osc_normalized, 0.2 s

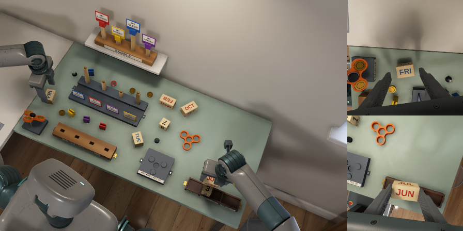R 436 -356 879, 8 10 -99, 14 -99 -9, 65. L 524 398 846, 0 0 -100, 98 21 0, 76. Base. Camera -94 -286 2269, 46 11 -88, 39 -92 9

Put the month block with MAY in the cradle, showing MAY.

[-0.050, -0.266, -0.068, -0.061, 0.057, -0.079, 0.14, 0.000, 0.000, 0.000, 0.000, 0.000, 0.000, -0.18, 0.000, 0.000, 0.000]
